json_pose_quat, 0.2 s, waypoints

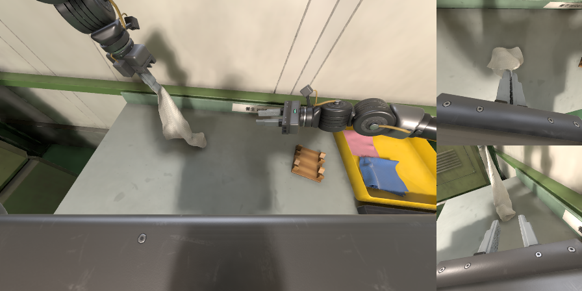R 479 -152 214, 29 89 -35, 95 -31 0, 35. L 526 203 308, 14 -25 -96, -41 -89 17, 2. Base. Head 0 58. Camera 119 0 601, 53 0 -85, 0 -100 0
{"right": {"position": [0.479, -0.152, 0.214], "rotation": [0.337, -0.665, -0.479, -0.462], "gripper": 0.035}, "left": {"position": [0.526, 0.203, 0.308], "rotation": [0.110, 0.968, -0.202, 0.098], "gripper": 0.002}, "base": [0.000, 0.000, 0.000], "head": [0.001, 1.012]}

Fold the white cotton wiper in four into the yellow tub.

{"right": {"position": [0.478, -0.152, 0.214], "rotation": [0.337, -0.666, -0.479, -0.462]}, "left": {"position": [0.518, 0.197, 0.334], "rotation": [0.120, 0.981, -0.127, 0.080], "gripper": 0.000}}
